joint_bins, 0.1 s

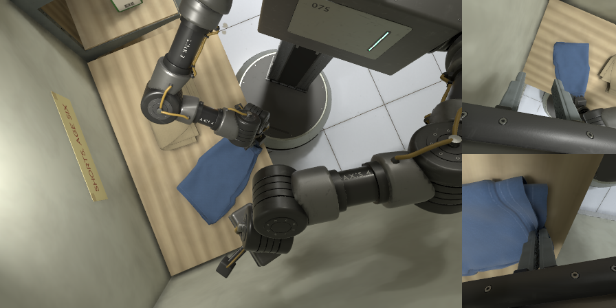R joints 54 19 -105 107 -61 -53 104, 357 -90 22, 24 11 -97, -88 45 -16, 4. L joints 121 -12 -113 63 -72 26 -54, 609 -48 473, 25 -3 -97, -63 -77 -14, 40. Torso joints 890. Base. Camera 497 -123 1226, -7 -2 -100, -32 95 0

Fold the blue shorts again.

128 127 128 128 127 128 129 0 128 128 128 129 128 128 128 94 128 128 128 128
